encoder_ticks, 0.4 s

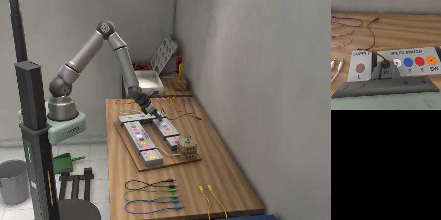R joints 12 39 -38 129 130 36 -131, 436 -349 935, 56 -32 -76, -50 -87 0, 23. Torso joints 581. Base. Camera -908 -1419 1805, 72 55 -43, 63 -78 5
2189,2491,1610,3512,3532,2457,553,23,581,0,0,2048

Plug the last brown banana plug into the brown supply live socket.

2180,2444,1598,3536,3503,2437,560,23,581,0,0,2048
